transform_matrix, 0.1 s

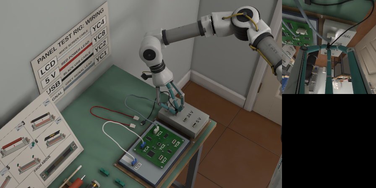R 481 -242 87, -46 6 -88, -42 -89 16, 10, tips 0 -15 200, 6 6 200, -9 6 200. Base. Camera 142 731 1437, 29 -56 -78, -89 -46 0
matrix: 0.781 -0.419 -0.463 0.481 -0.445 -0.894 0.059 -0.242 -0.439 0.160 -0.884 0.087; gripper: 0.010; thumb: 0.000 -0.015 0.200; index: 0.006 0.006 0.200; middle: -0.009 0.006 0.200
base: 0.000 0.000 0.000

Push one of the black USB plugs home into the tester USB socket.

matrix: 0.797 -0.383 -0.466 0.483 -0.413 -0.910 0.041 -0.242 -0.440 0.159 -0.884 0.086; gripper: 0.000; thumb: 0.000 -0.005 0.197; index: -0.001 -0.007 0.195
